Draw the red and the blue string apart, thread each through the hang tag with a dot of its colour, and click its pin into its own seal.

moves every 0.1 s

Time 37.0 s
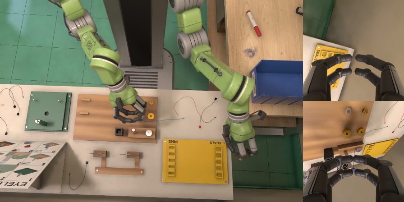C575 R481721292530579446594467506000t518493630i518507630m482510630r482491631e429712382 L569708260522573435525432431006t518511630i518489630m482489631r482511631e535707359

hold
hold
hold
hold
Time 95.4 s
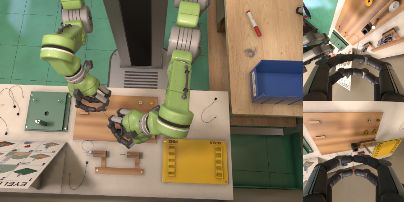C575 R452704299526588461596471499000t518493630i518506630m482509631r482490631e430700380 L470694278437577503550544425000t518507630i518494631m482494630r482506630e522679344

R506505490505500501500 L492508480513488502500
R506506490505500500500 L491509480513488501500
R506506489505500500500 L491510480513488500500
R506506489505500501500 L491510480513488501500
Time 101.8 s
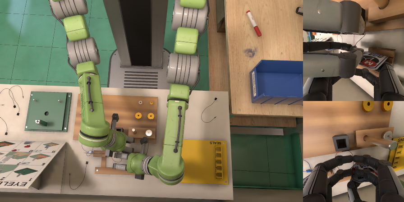C575 R469737268521597491597478489000t518493630i518506630m482509631r482490631e438697346 L467737255430571511570571493000t518507630i518494631m482494630r482506630e521684324

hold
hold
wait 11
Lt500496497i500508495m500507496r500493496
Lt500499499i500502499m500502499r500498499
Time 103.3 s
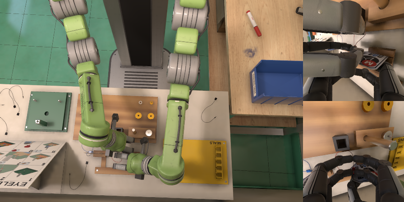C575 R469737268521597491597478489000t518493630i518506630m482509631r482490631e438697346 L467737255430571511570571493000t518507630i518494631m482494630r482506630e521684324

Lt500501500i500499500m500499500r500501500
Lt500502500i500498500m500498500r500502500
Lt500503500i500497500m500498500r500502500
Lt500507500i500492500m500493500r500507500
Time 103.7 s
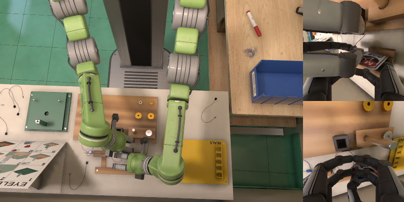C575 R469737268521597491597478489000t518493630i518506630m482509631r482490631e438697346 L467737255430571511570571493002t518509630i518492631m482492630r482508630e521684324

Li500492500
Li500492500
Lt500501500
Li500497500
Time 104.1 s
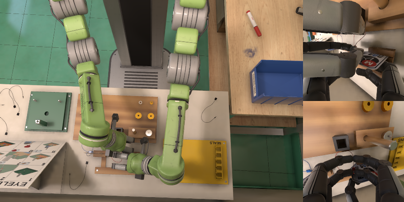C575 R469737268521597491597478489000t518493630i518506630m482509631r482490631e438697346 L467737255430571511570571493015t518514630i518483631m482486631r482514631e521684324

hold
Li500502500
Li500503500
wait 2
R500499502501500500500
R500499503503500500500
R500499503504500500500
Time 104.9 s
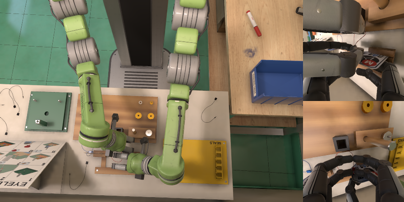C575 R469736269521597493597478488000t518493630i518506630m482509631r482490631e439697345 L467737255430571511570571493013t518514631i518485631m482486631r482514631e521684324

R500498503504500500500
hold
hold
hold
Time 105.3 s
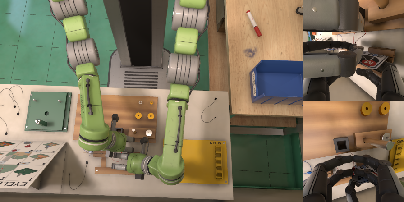C575 R469736269522598497597478488000t518493630i518506630m482509631r482490631e439695344 L467737255430571511570571493013t518514631i518485631m482486631r482514631e521684324

L500499497
L501498492
R500500501 L506493492
R500500501501500500500 L512487494
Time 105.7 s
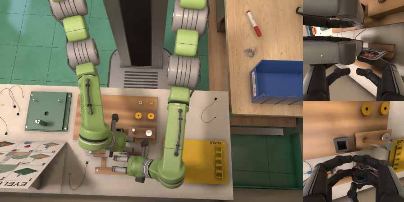C575 R469736269522598497597478488000t518493630i518506630m482509631r482490631e439696344 L467736252430571511570571493013t518514631i518485631m482486631r482514631e521682322

R500498503506500500500 L518480497
R500495505510499500500 L523473499
R498495507510495500500 L524466501
R496495509508490500500 L525462503
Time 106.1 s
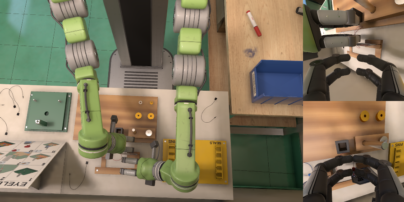C575 R469735271522597509597479488000t518493630i518506630m482509631r482490631e439691339 L477725250430571510570571493013t518514631i518486631m482486631r482514631e525678321

R494495510506487500500 L527463506499500499500
R494494511505486500500 L529467507498500498500
R493495515502488501500 L526477508493501495500
R493498519500490502500 L522486508488501492500
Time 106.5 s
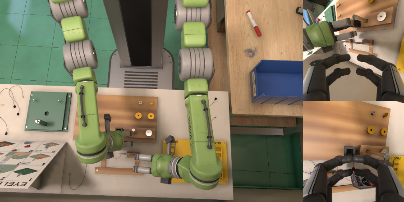C575 R467733276519596519598480505000t518493630i518506630m482509631r482490631e439687339 L489711252433574506573568489013t518514631i518486631m482486631r482514631e529674325

R493499521499491503500 L520492509485500491500
R493498519499491503500 L521494510484500490500
R494499512499488503500 L522496510485501490500
R494500504499484503500 L523497509485501490500
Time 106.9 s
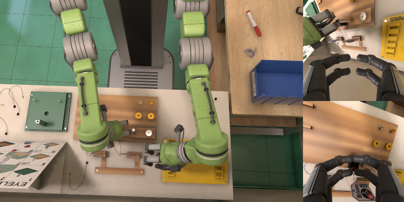C575 R464733283513597520597484518000t518493630i518506630m482509631r482490631e439687345 L497709255442581490580555476013t518514631i518486631m482486631r482514631e530679337

R494501498500482503500 L523498508486500489500
R495501495500482503500 L522498508486500488500
R495500494499481503500 L522497508487501488500
R494499495499481503500 L522497509487501487500
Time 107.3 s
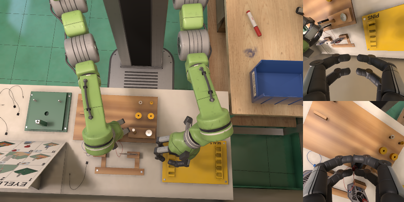C575 R461733281502598521588488547000t518493630i518506630m482509631r482490631e440685342 L509708257457585470588532465013t518514631i518486631m482486631r482514631e531685347

R495500496499482502500 L523497510487501487500
R496500495499482502500 L522497510488501487500
R498501493499482502500 L522497509488501487500
R499501492499482501500 L522498508488500486500
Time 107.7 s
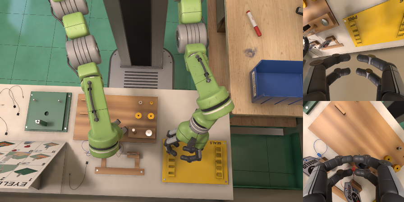C575 R459734279493598520572491569000t518493630i518506630m482509631r482490631e442685339 L520707261473584454591507460013t518514631i518486631m482486631r482514631e530691357

R500501491499482501500 L522498508489500485500
R501501491499482501500 L522498509490500485500
R501501492500482501500 L522498509491500485500
R501501492500482502500 L522498509491500484500
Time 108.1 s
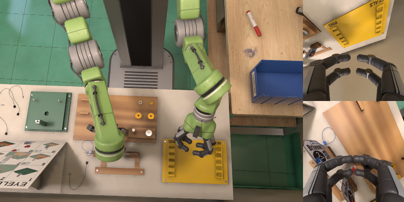C575 R459735274487598517550492586000t518493630i518506630m482509631r482490631e444687336 L530706263491580440590481460013t518514631i518486631m482486631r482514631e530697366

R501501492500482502500 L520498508491500485500
R501502492500482501500 L518498507492500487500
R499505492500483501500 L514499506494500490500
R497507491499485501500 L509499504496499493500
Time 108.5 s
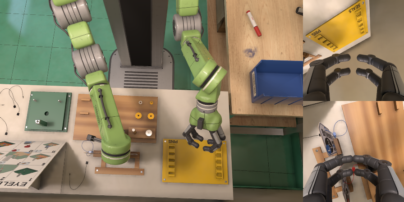C575 R460736270480597513526492596000t518493630i518506630m482509631r482490631e447690334 L539705266505572431584460464013t518514631i518486631m482486631r482514631e529701373

R497509491499487500500 L504499502498499496500
R497510491500488500500 L501499501499500499500
R498510492499491499500
R499509493498494499500
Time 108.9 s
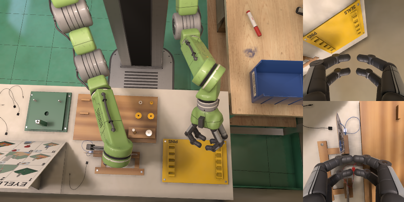C575 R458741266479597509509493599000t518493630i518506630m482509631r482490631e447694332 L540705266507571430583456465013t518514631i518486631m482486631r482514631e529702375

R500508495498496499500
R501507496498497498500
R502507497497498498500
R503506498496499498500
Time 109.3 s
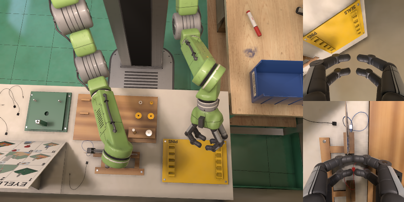C575 R459744263480598506504495600000t518493630i518506630m482509631r482490631e447696332 L540705266507571430583456465013t518514631i518486631m482486631r482514631e529702375

R503503500497500499500 L499499501
R501501501
Re498484503
hold
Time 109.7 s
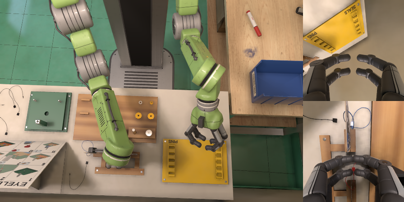C575 R460746263481598503504498600000t518493630i518506630m482509631r482490631e447697333 L540705266507571430583456465013t518514631i518486631m482486631r482514631e529702375

R499499501500500499500
R500501501499500496500
R502504501499500494500
R502505501499500492500
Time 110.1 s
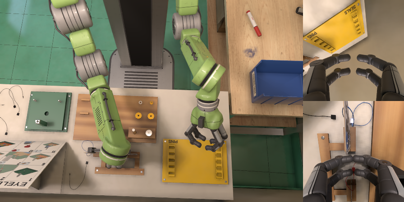C575 R461747263487599502503499600000t518493630i518506630m482509631r482490631e446698334 L540705266507571430583456465013t518514631i518486631m482486631r482514631e529702375

R502503500499500491500
R502503501499500493500
R502503501499500496500
R503502501
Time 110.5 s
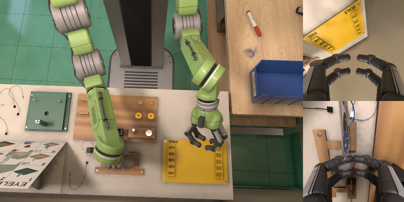C575 R462748262496600500503500600000t518493630i518506630m482509631r482490631e443699335 L540705266507571430583456465013t518514631i518486631m482486631r482514631e529702375

R503500501
R503500501
hold
hold
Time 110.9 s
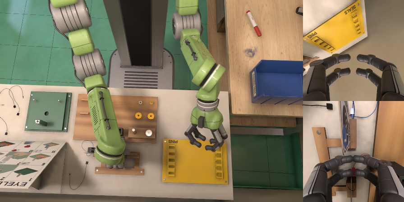C575 R463748262496600500503500600000t518493630i518506630m482509631r482490631e444699335 L540705266507571430583456465013t518514631i518486631m482486631r482514631e529702375

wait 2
Rt500500499i500499499m500496498r500504498
Rt500497500i500503500m500500499r500500499
Rt500494500i500508500m500504499r500497499
Rt500494501i500508501m500505500r500495500
hold
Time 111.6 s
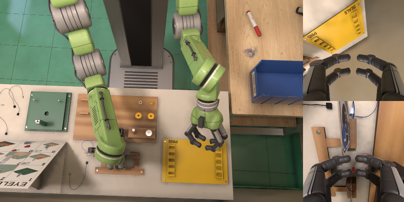C575 R463749262496600500503500600009t518487630i518512630m482512630r482488630e444699335 L540705266507571430583456465013t518514631i518486631m482486631r482514631e529702375

hold
Ri500501500r500499500
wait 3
R498498501
R496495501
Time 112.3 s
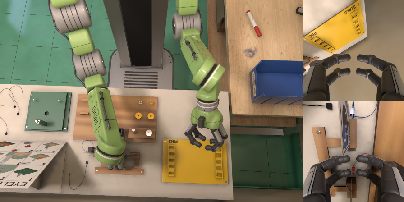C575 R463748262496600500503500600013t518485631i518514631m482514631r482486631e444699335 L540705266507571430583456465013t518514631i518486631m482486631r482514631e529702375

R494495501
R491498501
R491501501
R495504501
